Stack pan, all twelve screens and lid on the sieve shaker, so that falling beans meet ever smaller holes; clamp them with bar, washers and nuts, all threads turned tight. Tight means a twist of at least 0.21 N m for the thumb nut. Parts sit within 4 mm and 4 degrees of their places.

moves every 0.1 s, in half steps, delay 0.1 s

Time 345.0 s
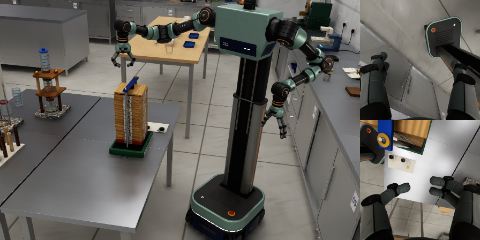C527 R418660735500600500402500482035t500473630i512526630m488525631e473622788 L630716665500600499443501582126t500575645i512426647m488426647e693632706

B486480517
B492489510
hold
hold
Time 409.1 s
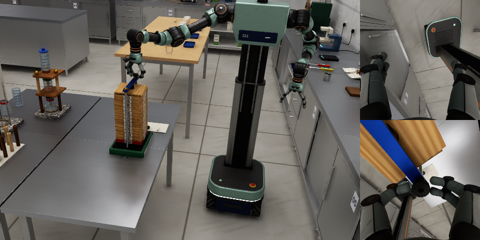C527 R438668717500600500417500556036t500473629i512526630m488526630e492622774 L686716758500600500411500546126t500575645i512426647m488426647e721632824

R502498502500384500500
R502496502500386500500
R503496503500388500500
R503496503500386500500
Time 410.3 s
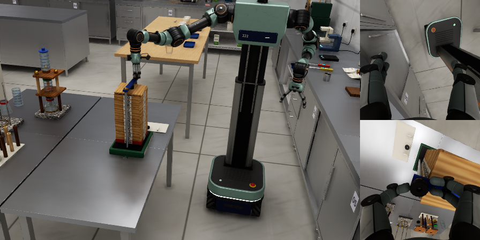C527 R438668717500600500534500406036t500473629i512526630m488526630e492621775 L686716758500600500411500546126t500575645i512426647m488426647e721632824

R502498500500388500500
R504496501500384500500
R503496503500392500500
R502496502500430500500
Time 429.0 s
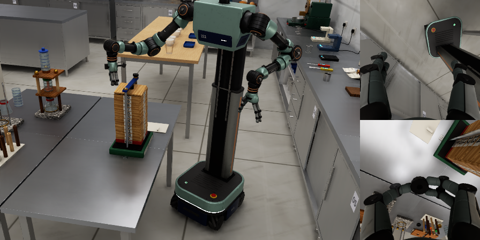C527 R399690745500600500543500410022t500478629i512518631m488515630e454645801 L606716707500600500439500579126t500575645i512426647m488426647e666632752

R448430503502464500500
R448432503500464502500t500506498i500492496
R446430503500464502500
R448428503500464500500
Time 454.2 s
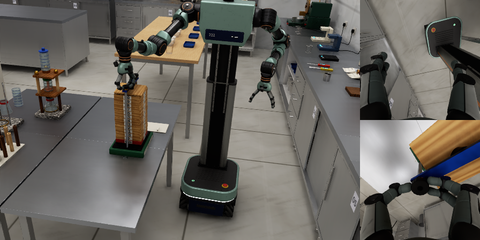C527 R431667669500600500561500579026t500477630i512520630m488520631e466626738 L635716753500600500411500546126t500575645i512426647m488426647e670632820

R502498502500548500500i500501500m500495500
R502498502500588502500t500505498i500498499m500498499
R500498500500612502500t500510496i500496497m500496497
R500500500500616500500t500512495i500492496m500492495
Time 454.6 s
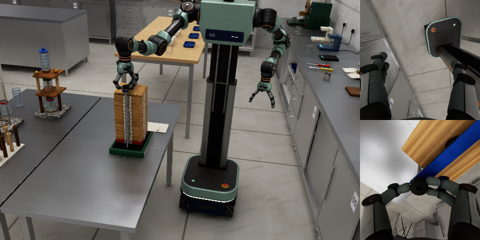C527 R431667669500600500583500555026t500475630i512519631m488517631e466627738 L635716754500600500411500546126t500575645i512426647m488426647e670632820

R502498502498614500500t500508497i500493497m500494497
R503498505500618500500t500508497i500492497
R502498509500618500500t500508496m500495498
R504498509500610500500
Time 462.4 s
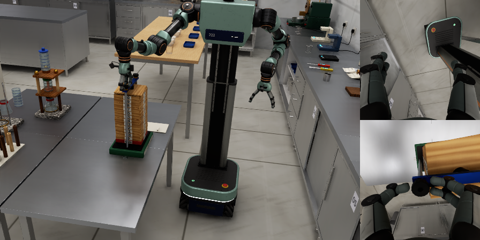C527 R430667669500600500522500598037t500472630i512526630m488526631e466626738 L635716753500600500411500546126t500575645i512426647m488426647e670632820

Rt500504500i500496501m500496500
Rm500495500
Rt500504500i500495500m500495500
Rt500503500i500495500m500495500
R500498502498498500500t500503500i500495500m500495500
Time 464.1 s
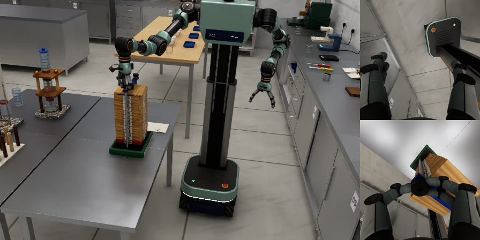C527 R430667669500600500436500577021t500480628i512518630m488516630e466626738 L635716753500600500411500546126t500575645i512426647m488426647e670632820

R498496502500380500500
R498496502500382500500
R498496502498378500500
R498496500498376500500
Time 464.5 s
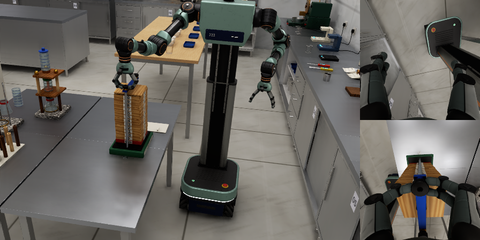C527 R430667669500600500400500505020t500479628i512517630m488516630e466626738 L635716753500600500411500546126t500575645i512426647m488426647e670632820

R498496500500380500500
R498496500500380500500
R498496500500378500500
R498496500500378500500
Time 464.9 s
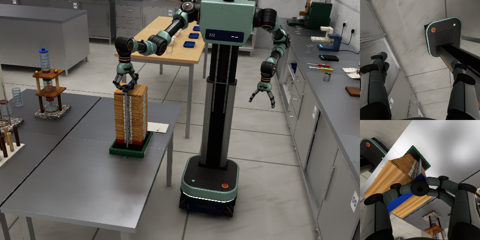C527 R430667669500600500432500427020t500479628i512517630m488516630e466626738 L635716753500600500411500546126t500575645i512426647m488426647e670632820

R498496502500380500500
R498496502500380500500
R498496502500378500500
R500496500500378500500
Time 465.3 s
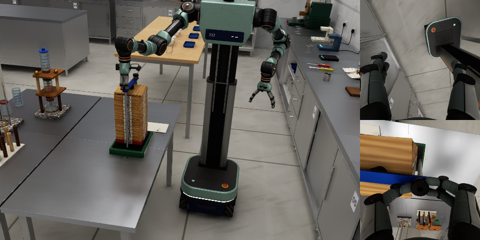C527 R430667669500600500512500401020t500479628i512517630m488516630e466626738 L635716753500600500411500546126t500575645i512426647m488426647e670632820

R500496502500378500500
R498496502500378500500
R498496502500380500500
R500494502500382500500
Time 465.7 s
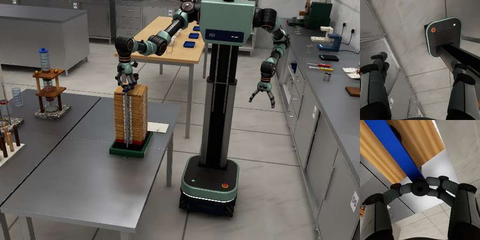C527 R430667669500600500584500446020t500480628i512518630m488516630e466626738 L635716753500600500411500546126t500575645i512426647m488426647e670632820

R500496502500382500500
R500496502500378500500
R500496502500380500500
R500496502500388500500
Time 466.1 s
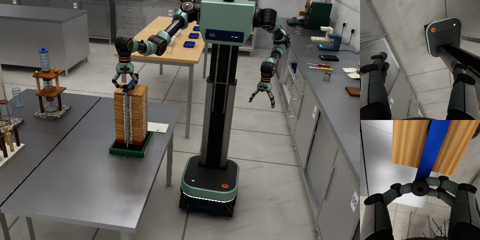C527 R430667669500600500596500528020t500480628i512518630m488516630e466626738 L635716753500600500411500546126t500575645i512426647m488426647e670632820

R500496502500426500500
hold
hold
hold
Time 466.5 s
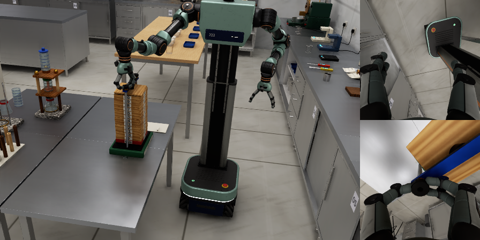C527 R430667669500600500568500574020t500480628i512518630m488516630e466626738 L635716753500600500411500546126t500575645i512426647m488426647e670632820

Rt500506497i500493497m500495498
Rt500501500i500499500m500499500
R498494502t500498500i500501500m500501500
Rt500497500i500502500m500502500
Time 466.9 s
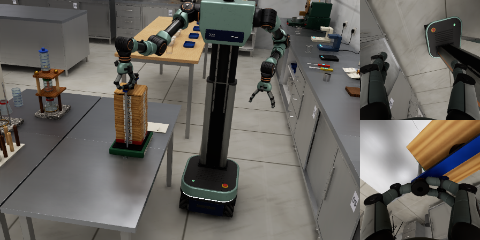C527 R430667669500600500568500573022t500479629i512519631m488517630e466626738 L635716753500600500411500546126t500575645i512426647m488426647e670632820

Rt500496500i500503499m500503499
R500498502t500493500i500508499m500509499
Rt500490501i500513499m500515499
Rt500492501i500512500m500515500
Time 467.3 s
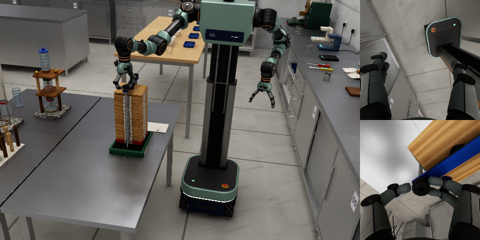C527 R430667669500600500568500573034t500473629i512524630m488524630e466626738 L635716753500600500411500546126t500575645i512426647m488426647e670632820

Ri500506501m500508501
Rm500501500
Ri500499500m500498500
Rm500498500
R502496502
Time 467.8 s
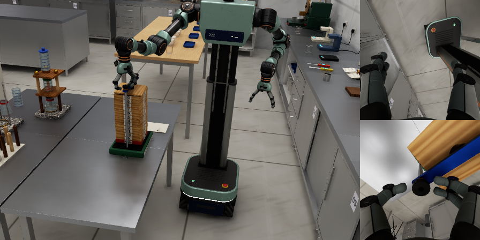C527 R430667669500600500568500573049t500467630i512532631m488532630e466626738 L635716753500600500411500546126t500575645i512426647m488426647e670632820

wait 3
R502492502 L502494502
R502480502e500482500 L502480502e500482500
R502464502e500464500 L502464502e498466500
R502454502e500456500 L502456502e498458500
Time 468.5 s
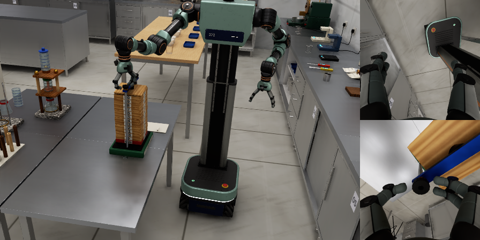C527 R430665669500600500568500573049t500467630i512532630m488532630e466624738 L635714753500600500411500546126t500575645i512426647m488426647e670631820

R501454504e500458500 L502458502e500460500
R502462502e500462500 L502464502e496464501
R502480502e500478500 L502482502e496482501
R502494502500498500500 L500494500
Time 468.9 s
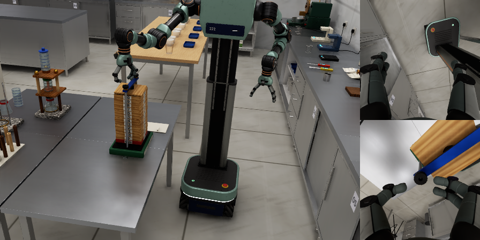C527 R430656669500600500568500573049t500467630i512532630m488532630e466616738 L635706754500600500411500546126t500575645i512426647m488426647e670622820

hold
hold
hold
R503500507498514500500
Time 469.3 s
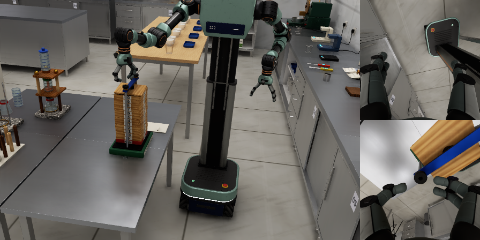C527 R430656669500600500567500574049t500467630i512532630m488532630e466615738 L635705753500600500411500546126t500575645i512426647m488426647e670621820

R502502511498528500500
R503504515500536500500
R503504515500536500500
R503504515500536500500
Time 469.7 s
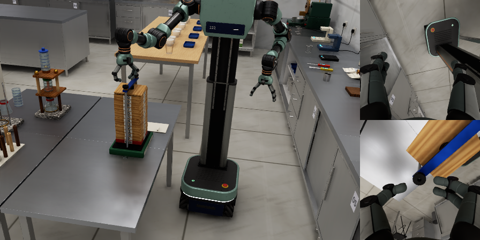C527 R430656671500600500579500562049t500467630i512532630m488532630e466617740 L635705753500600500411500546126t500575645i512426647m488426647e670621820

R503504515500538500500
R505504515500538500500
R505506515500536500500
R503504515500536500500
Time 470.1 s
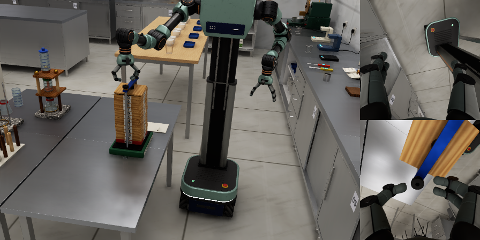C527 R431658673500600500592500538049t500467630i512532630m488532630e465620742 L635705753500600500411500546126t500575645i512426647m488426647e670621820

R503504513500538500500
R503504513500538498500
R503504515500536500500
R504506517500536500500
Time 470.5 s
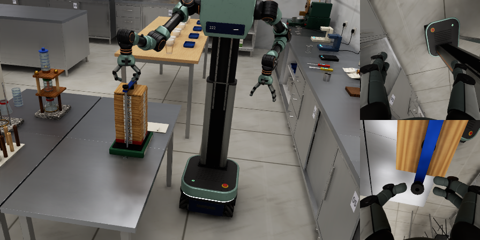C527 R431659676500600500599500512049t500467630i512532630m488532630e464622745 L635705753500600500411500546126t500575645i512426647m488426647e670621820

R505508522500534500500
R506512536500526500500
R510518556500518500500
R512522568500510500500
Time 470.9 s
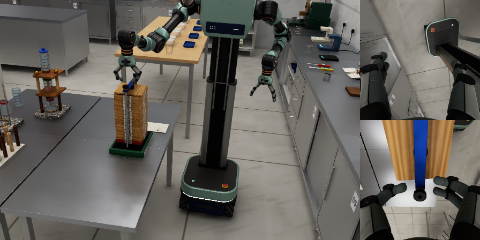C527 R432661680500600500599500488049t500467630i512532630m488532630e463626750 L635705753500600500411500546126t500575645i512426647m488426647e670621820

R511520570
R511514570
R513508572
R514504567
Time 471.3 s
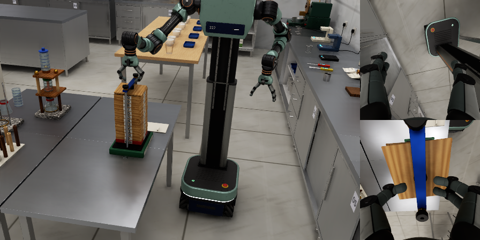C527 R434666695499600500599501484049t500467630i512532630m488532630e458632767 L634705754500600500411500546126t500575645i512426647m488426647e670621820

R512502558
R508500537
hold
hold
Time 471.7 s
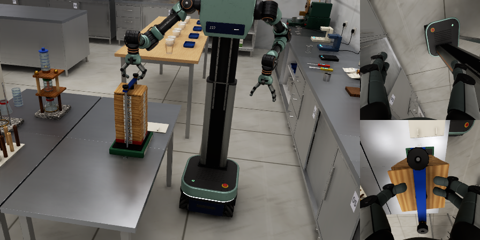C527 R436667706499600500599500484049t500467630i512532630m488532630e452631781 L634705754500600500411500546126t500575645i512426647m488426647e670621820

hold
R502500500
R501500504t500504500i500496500m500496500
R501498513t500502501i500498500m500498500
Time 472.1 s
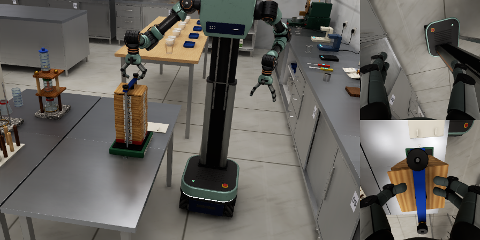C527 R437667706500600500599500484049t500467630i512532630m488532630e452631781 L635705753500600500411500546126t500575645i512426647m488426647e670621820

R504498519t500507499i500494499m500494499
R506500528t500503499i500499500m500499500
R507500534t500508497i500495499m500495499
R506500536t500499500i500500501m500500501
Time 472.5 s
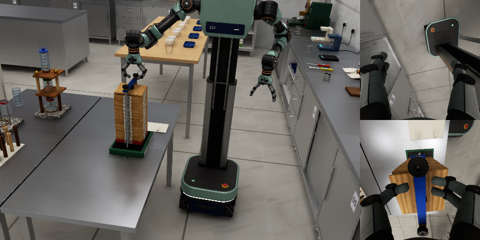C527 R437667709500600500599500484039t500472629i512528630m488528630e450629785 L634705753500600500411500546126t500575645i512426647m488426647e670621820

R507500534500502498500
R505500526500516498500
R504500519500534500500i500501500
R502500509500568500500 L502500500
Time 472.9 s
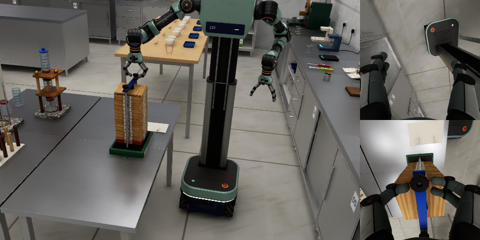C527 R438668716500600500598500479039t500472629i512527631m488528631e445624794 L634705754500600500411500546126t500575645i512426647m488426647e670621820

R503498505500598500500
R502496500500612500500
R500498500500614500500
R500498500500618500500
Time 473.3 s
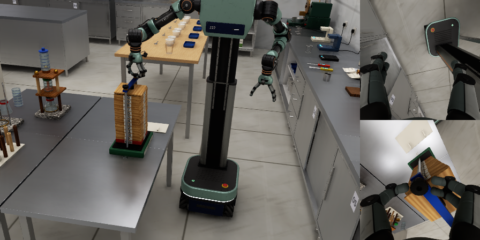C527 R438668717500600500568500426040t500471629i512528631m488528631e444622796 L635705753500600500411500546126t500575645i512426647m488426647e670621820

R502498500500614500500
R502498500500614500500
R502498500500618500500
R502498502500618500500
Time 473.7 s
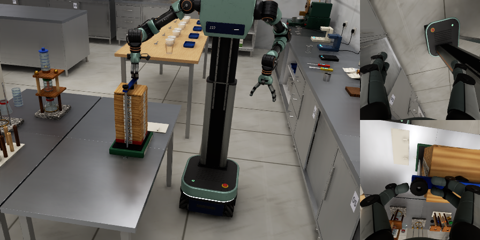C527 R438668717500600500490500401040t500471629i512528631m488528631e444622795 L635705754500600500411500546126t500575645i512426647m488426647e670621820

R502498502500616500500
R502498500500616500500
R502498500500616500500
R502498500500614500500
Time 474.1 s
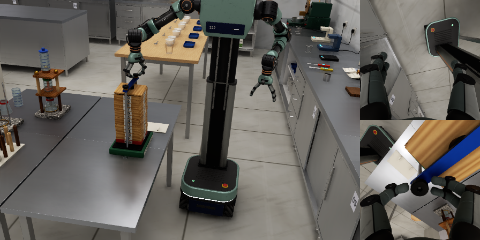C527 R438668717501600500418500442040t500471629i512528631m488528631e444622795 L635705754500600500411500546126t500575645i512426647m488426647e670621820

R502498502500616500500
R502498502500616500500
R502498502500618500500
R502498500500616500500
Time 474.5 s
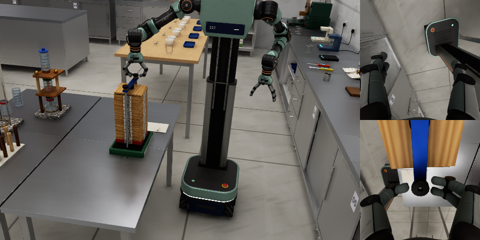C527 R438668717501600500402501522040t500471629i512528631m488528631e444622796 L635705753500600500411500546126t500575645i512426647m488426647e670621820

R502498500500618500500
R502498500500616500500
R502498502500606500500
R502498502500570500500
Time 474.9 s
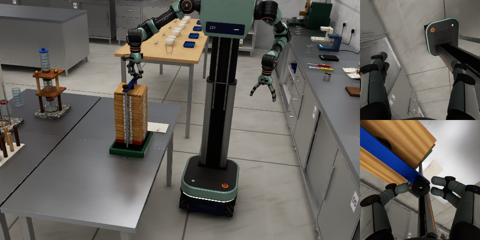C527 R438668717500600499451501587040t500471629i512528631m488528631e444622796 L635705754500600500411500546126t500575645i512426647m488426647e670621820

R502498500500526500500
hold
hold
Rt500505500i500496500m500496500
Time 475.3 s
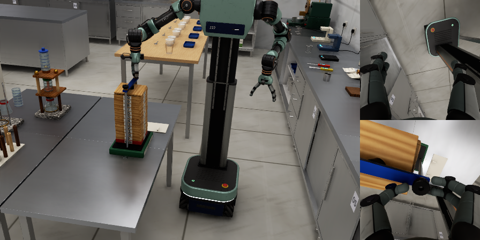C527 R438668717500600499480501598040t500471629i512528631m488528631e444622796 L635705754500600500411500546126t500575645i512426647m488426647e670621820

R502498502502498500500t500506500i500495500m500495500
Ri500495500m500495500
Ri500495500m500495500
Ri500495500m500495500
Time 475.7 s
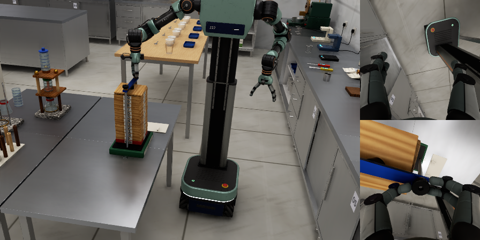C527 R438668717500600500479500598030t500476629i512523631m488523631e444622795 L635705754500600500411500546126t500575645i512426647m488426647e670621820

Rt500502500i500495500m500495500
R502498500500498500500t500502500i500499500m500495500
R502498500500496500500t500503500m500498500
R502498498500484500500t500501499i500497499m500498499
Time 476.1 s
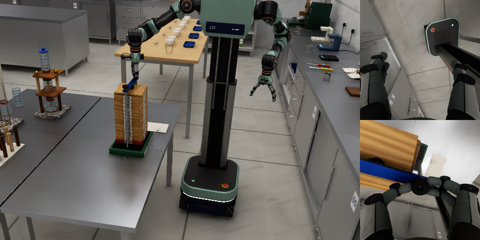C527 R438668718500600500479500598025t500478630i512521631m488519631e444622795 L635705754500600500411500546126t500575645i512426647m488426647e670621820

R502498498500468500500t500507496i500492496m500494496
R502500500500454500500t500510494i500489495m500491495
R500498500498446500500t500510495i500488495m500490495
R500496500498436500500t500511494i500489495m500490495
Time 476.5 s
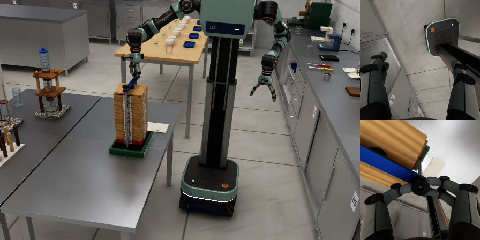C527 R439668718500600500455500589021t500480628i512519630m488517630e444623795 L635705754500600500411500546126t500575645i512426647m488426647e670621820

R500496500500426500500t500512494i500488495m500489495
R500496498500414500500
R500496498500404500500t500512493
R500496498500392500500
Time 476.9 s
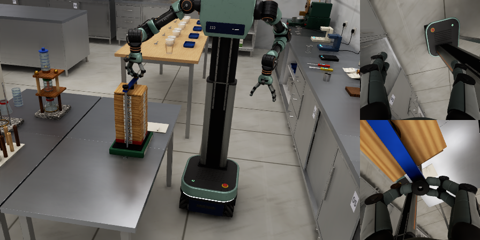C527 R438668718501600500415500553021t500480628i512518630m488517630e444622795 L635705754500600500411500546126t500575645i512426647m488426647e670621820

R500496498500384500500
R500496498498380500500
R501496496498382500500
R503496497500378500500
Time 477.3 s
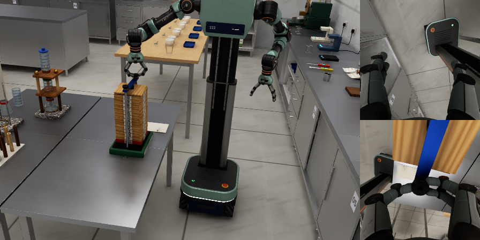C527 R438668718500600500404500474020t500480628i512518630m488517630e444622796 L635705754500600500411500546126t500575645i512426647m488426647e670621820

R503496497500378500500
R503496497500378500500
R503496497500378500500
R505496497500380500500
